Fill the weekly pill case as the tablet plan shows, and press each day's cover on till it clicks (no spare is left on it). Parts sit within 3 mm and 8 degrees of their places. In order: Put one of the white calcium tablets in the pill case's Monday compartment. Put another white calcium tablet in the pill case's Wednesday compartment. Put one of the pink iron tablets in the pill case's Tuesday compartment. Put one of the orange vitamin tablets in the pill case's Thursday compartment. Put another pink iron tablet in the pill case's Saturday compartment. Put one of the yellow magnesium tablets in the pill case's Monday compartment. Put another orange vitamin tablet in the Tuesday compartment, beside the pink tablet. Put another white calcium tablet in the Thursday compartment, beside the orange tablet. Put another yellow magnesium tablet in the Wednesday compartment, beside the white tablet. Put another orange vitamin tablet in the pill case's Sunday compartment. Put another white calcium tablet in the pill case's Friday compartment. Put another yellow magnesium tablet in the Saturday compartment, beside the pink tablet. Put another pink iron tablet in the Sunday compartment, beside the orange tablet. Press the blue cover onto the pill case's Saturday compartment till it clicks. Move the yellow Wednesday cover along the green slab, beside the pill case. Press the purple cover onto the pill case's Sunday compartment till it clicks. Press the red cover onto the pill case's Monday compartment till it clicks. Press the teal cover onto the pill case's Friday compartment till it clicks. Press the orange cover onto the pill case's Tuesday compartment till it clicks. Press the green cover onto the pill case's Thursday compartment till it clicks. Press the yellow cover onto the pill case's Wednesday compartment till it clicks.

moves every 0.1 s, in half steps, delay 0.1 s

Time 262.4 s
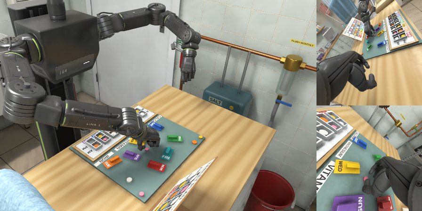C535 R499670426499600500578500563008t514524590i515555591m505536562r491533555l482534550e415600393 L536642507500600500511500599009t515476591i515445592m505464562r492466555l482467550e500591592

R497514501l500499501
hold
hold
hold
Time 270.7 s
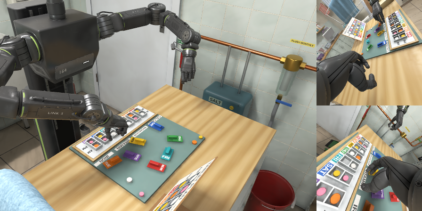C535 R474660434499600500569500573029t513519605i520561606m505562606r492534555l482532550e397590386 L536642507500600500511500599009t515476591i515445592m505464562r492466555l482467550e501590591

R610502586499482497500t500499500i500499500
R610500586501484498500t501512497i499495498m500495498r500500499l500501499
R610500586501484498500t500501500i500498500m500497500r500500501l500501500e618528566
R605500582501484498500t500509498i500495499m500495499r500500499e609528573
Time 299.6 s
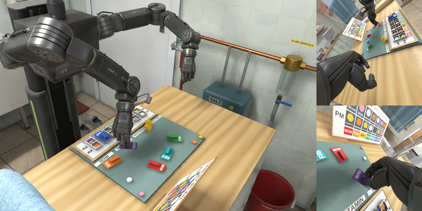C535 R480656419500600500505500400007t512530604i520549605m506550605r492533550l482534544e429563413 L536642507500600500511500599009t515476591i515445592m505464562r492466555l482467550e501590591

R462494509502418501500e437488447
R462496509500416500500e433500441
R461498511500416500500e421520428
R461500512500416500500r500501499l500501499e407544414
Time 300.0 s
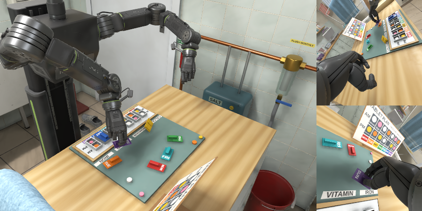C535 R474656421499600500550500413007t512530604i520549605m506550605r492534549l482534543e418562404 L536642507500600500511500599009t515476591i515445592m505464562r492466555l482467550e501590591

R461500511502418501500e395562411
R460500508503418499500e388572419
R460500508501418498500e380576427
R460500508501416498500t503517494r500501499e379576442
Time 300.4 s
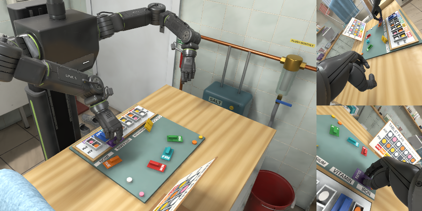C535 R468656422499600500584501445007t512530604i520549605m506550605r492535548l482535542e401573390 L536642507500600500511500599009t515476591i515445592m505464562r492466555l482467550e501591591

R462498509501416498500e382572456
R462498509501416498500e390566469
R462498509501416498500e402550481
R462500509501416498500e415536488
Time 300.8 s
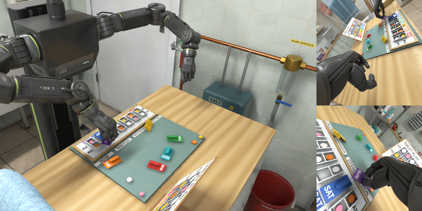C535 R462656424499600500599501490007t512529604i520549605m506550605r492536547l482535542e383583384 L536642507500600500511500599009t515476591i515445592m505464562r492466555l482467550e501591591

R462502509502416501500e433530495
R464502509502416501500e448522497
R464502509503416499500e461520500
R466504510501416498500
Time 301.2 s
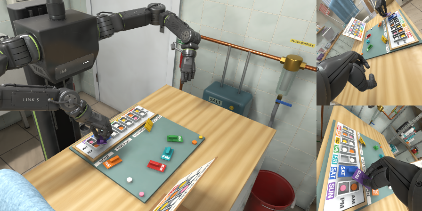C535 R456656425499600500593501536007t512529604i520549605m506550605r492536547l482535542e373587383 L536642507500600500511500599009t515476591i515445592m505464562r492466555l482467550e501590591

R466508510501416498500
R468514509501418498500
R474522507503434499500
R480528507503452499500
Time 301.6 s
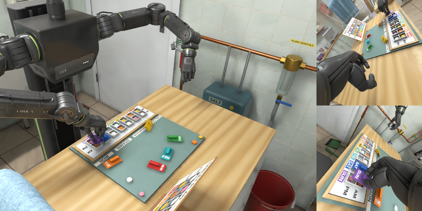C535 R451659426500600500569501572007t512529604i520549605m506550605r492536547l482535542e372590383 L536642507500600500511500599009t515476591i515445592m505464562r492466555l482467550e501591591

R487522506
R492512503500488500500
hold
hold
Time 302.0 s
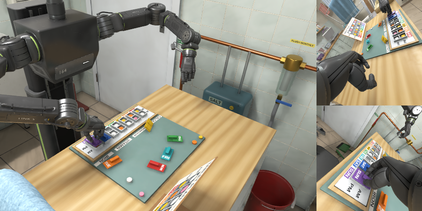C535 R450661427500600500560500580007t512529604i520549605m506550605r492536547l482535542e372592383 L536642507500600500511500599009t515476591i515445592m505464562r492466555l482467550e501591591

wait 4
R499500502
hold
hold
hold
R500500500500504500500
R502502501500508500500
R502506501
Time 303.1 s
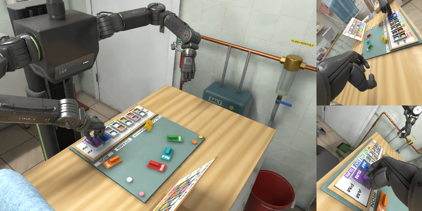C535 R450662427500600500561500579007t512529604i520549605m506550605r492536547l482535542e373592383 L536642507500600500511500599009t515476591i515445592m505464562r492466555l482467550e501591591

R499508502
R497508501
hold
hold
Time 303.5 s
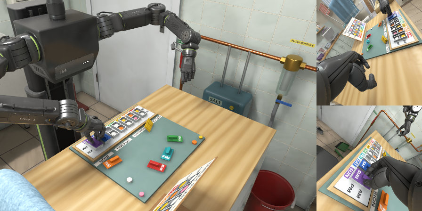C535 R450663427500600500563500578007t512529604i520548605m506549604r492536547l482535542e373592383 L536642507500600500511500599009t515476591i515445592m505464562r492466555l482467550e501591591

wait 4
Rt502509497i499495498m500496499
R498504499t501500500i500499500m500499500
R498506499t500499500i500501500m500501500
R498510499t500499500i500502500m500502500
R498516499t500498500i500503500m500503500
R498522499
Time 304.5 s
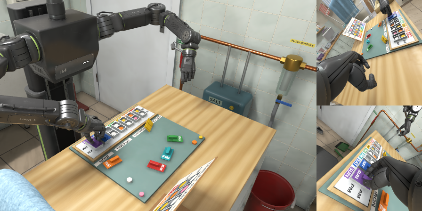C535 R450663427500600500563500578010t512528604i520549605m506551605r492536547l482535542e373593383 L536642507500600500511500599009t515476591i515445592m505464562r492466555l482467550e501591591

R498524499t500497500i500503500m500500499
R498526499i500504501
Rm500499500
R498522499t500497501i500504501
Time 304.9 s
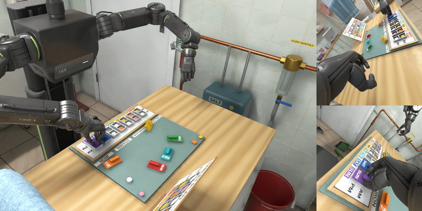C535 R450664427500600500563500578011t512527603i519549604m506552604r492536547l482535542e374593383 L535642507500600500511500599009t515476591i515445592m505464562r492466555l482467550e501590591

R498512499t501502500i500502500r500498508l501497507
R498502499t501509498i500498500m499497499r500498506l501498506
R498500499t502515496i499495499m499494498r500500502l500499502
Rr500500498
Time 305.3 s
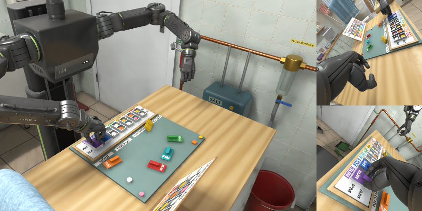C535 R450664427499600500563501578010t513528603i520550604m505550604r492534553l482533548e373593383 L536642507500600500511500599009t515476591i515445592m505464562r492466555l482467550e501591591

Ri499494498l500500498
Rt501508497i500497499m500497499r500500498l501501498
Rt501505499i500498500m500499500r500500498
Rt500503499i500499500
Rt500502500m500499500
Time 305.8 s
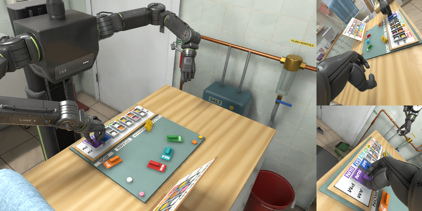C535 R450663427500600500563500578009t512528604i519549605m505550604r492534549l483534544e373593383 L536642507500600500511500599009t515476591i515445592m505464562r492466555l482467550e501591591

Rt500501500i500500499m500500499r500500501l500499501
R500490500500502500500t500500499i500501500m500501500
R508472497502512501500t500499500i500502500m500502500e497484501
R520460493502528501500t500498500i500503500m500503500e499474502 Le504496495
R535462488504552501500t500498500i500503500m500503500e504468501
R545474483505568504500t500497500i500504500m500503500r500500502l500500501
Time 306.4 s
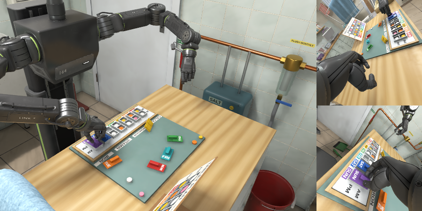C535 R452659426499600501570500572013t512526604i519552604m505553604r492534550l482533545e373590383 L536642506500600500511500599009t515476591i515445592m505464562r492466555l482467550e501591591

R553486480506578502500t500497501i500504501m500503501r500500503
R556492479506582502500t500497501m500503501l500500501
R556494479506584500500i500502501r499500503l500500501
R556496479506584500500l500500501
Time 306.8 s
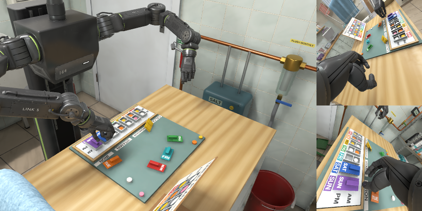C535 R461657423498600505593500536021t512522604i519556605m505556605r492534553l482533546e378587383 L536642507500600500511500599009t515476591i515445592m505464562r492466555l482467550e501591591

R558498478507584498500r500500502l500500501
R558498478507584498500l500500501
R558498478506584496500r500500501l500500501
R558498478506584496500l500500501
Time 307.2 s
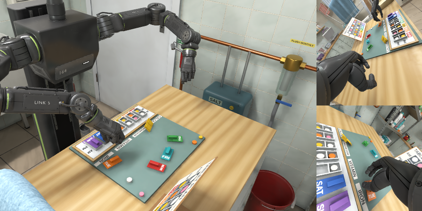C535 R470657420500600510600501491022t512522605i519557606m505557605r492534555l482533548e385590383 L536642507500600500511500599009t515476591i515445592m505464562r492466555l482467550e501591591

R556500477506584496500l500500501e573518512
R556500477506586496500l500500501e577512513
R556500479504586495500l500500501
R556498479504584495500e586508523
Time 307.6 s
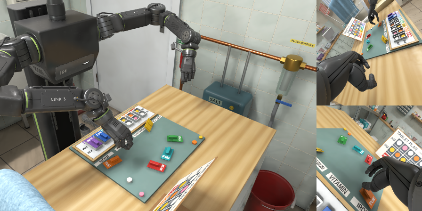C535 R480657416507599512584501446022t512522605i519557606m505557605r492534556l482533549e396592385 L536642507500600500511500599009t515476591i515445592m505464562r492466555l482467550e501590591

R555500481503584493500e594494533
R555500481503584493500l501500501e603468545
R555500481503584493500e605454554
R555498481500584494500e607448566
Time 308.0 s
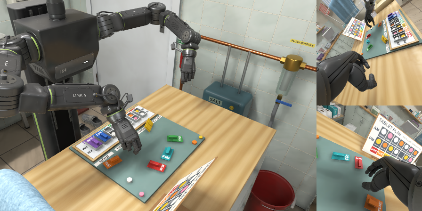C535 R490657413515598510551501414022t512522605i519557606m505557605r492534556l482533550e412589391 L536642507500600500511500599009t515476591i515445592m505464562r492466555l482467550e501590591

R555498481500584494500e608446579
R555498481498584493500e605454589
R555500481499584491500e601472593
R550506483497580490500e588500586
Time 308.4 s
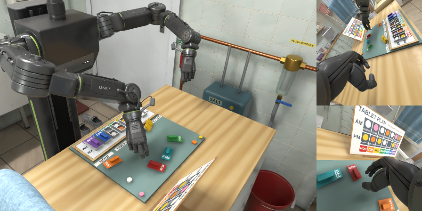C535 R499658409521598502506501400022t512522605i519557606m505557605r492534556l482533550e429581404 L536642507500600500511500599009t515476591i515445592m505464562r492466555l482467550e501590591

R542514486497574492500e576522579
R530518490498556495500e557526563
R515512495499534497500
hold
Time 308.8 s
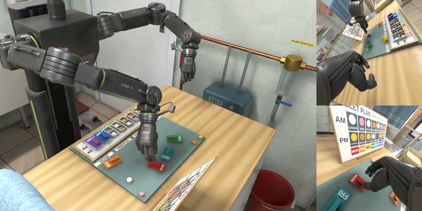C535 R507660407524597492468500405022t512522605i519557606m505557605r492534556l482533550e439584415 L536642507500600500511500599009t515476591i515445592m505464562r492466555l482467550e501590591

hold
hold
hold
R498500499
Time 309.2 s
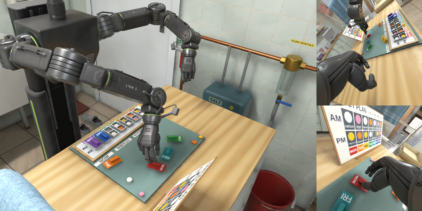C535 R507660407523597491464500407022t512522605i519557606m505557605r492534556l482533550e440584416 L536642507500600500511500599009t515476591i515445592m505464562r492466555l482467550e501590591

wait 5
R496498499
hold
hold
R497506501499500497500
R497514501
R497528501
